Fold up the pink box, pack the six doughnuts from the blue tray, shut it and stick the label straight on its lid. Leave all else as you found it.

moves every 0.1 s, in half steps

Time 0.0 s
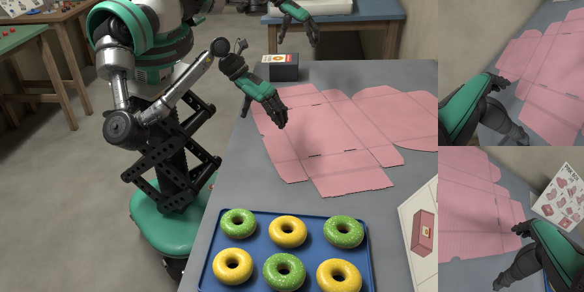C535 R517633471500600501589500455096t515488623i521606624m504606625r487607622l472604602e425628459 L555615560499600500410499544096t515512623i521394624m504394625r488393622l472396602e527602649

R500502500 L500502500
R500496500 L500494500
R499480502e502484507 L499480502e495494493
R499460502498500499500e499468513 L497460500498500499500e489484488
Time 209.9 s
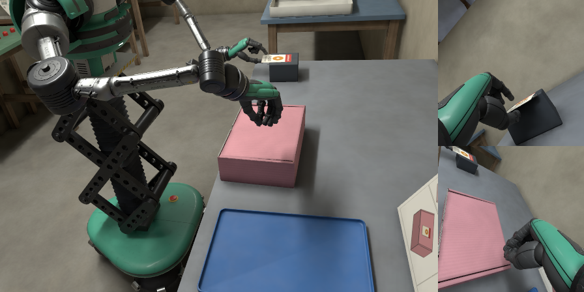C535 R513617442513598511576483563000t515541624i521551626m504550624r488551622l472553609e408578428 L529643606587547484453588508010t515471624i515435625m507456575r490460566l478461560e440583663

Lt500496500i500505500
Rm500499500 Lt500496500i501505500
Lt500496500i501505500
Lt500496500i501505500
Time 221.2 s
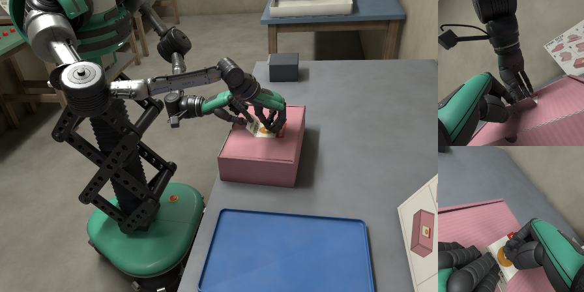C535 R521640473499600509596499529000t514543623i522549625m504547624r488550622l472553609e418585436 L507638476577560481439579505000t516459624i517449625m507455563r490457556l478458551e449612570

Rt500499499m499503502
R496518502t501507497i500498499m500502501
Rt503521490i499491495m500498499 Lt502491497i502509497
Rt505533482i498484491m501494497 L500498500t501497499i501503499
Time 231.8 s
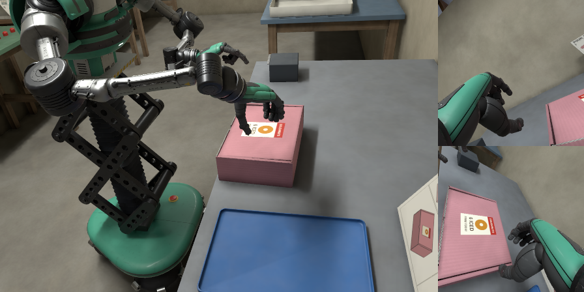C535 R512618442512599510576484563053t515513624i521581625m504580625r488581622l472583609e406579427 L504618521578560481440580505034t515487624i515420625m507456574r490460566l479460559e458610617

done
